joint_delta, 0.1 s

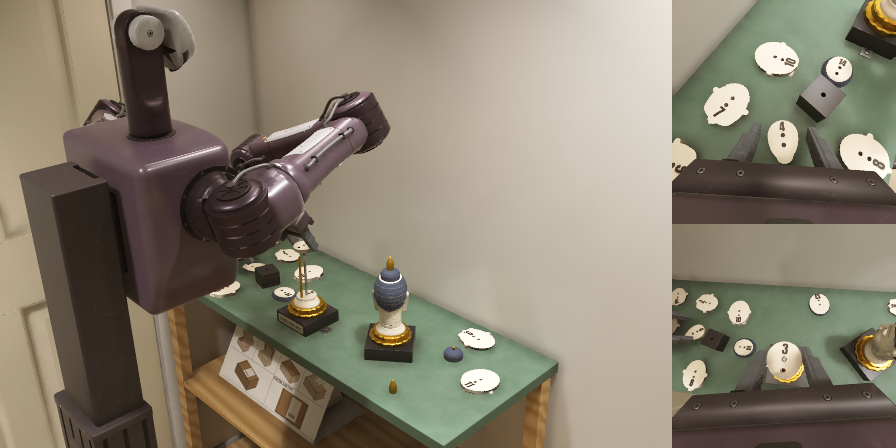R joints 106 -5 -109 105 -72 -24 10, 443 104 207, 56 11 -82, 19 -98 0, 46. L joints 85 67 -125 72 -28 37 -136, 513 405 48, 24 -52 -82, -91 -42 0, 60. Torso joints 786. Base. Camera -513 -1117 948, 60 69 -41, 75 -66 -3

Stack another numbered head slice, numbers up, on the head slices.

R499498500498498501502493 L492497501495507501501500 B500500500
